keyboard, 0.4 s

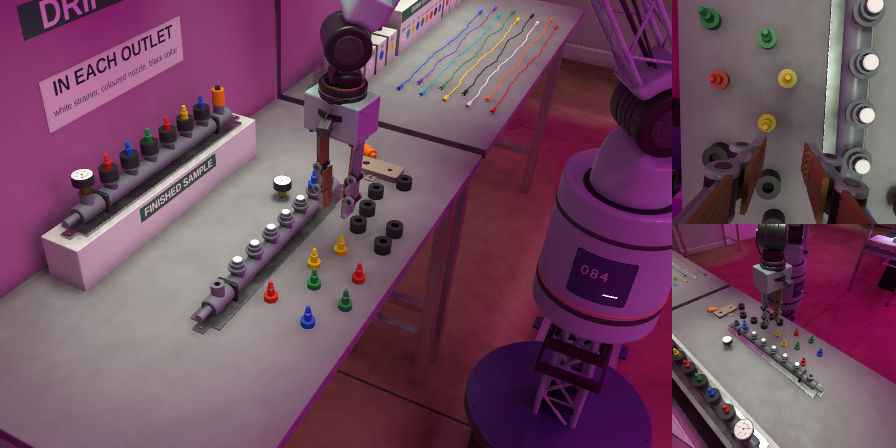R 35 808 1193, 0 100 1, -84 -1 55, 41. Base. Camera 919, 2 59 81, 100 -4 0

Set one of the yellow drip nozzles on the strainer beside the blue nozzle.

> d11 f24 s24
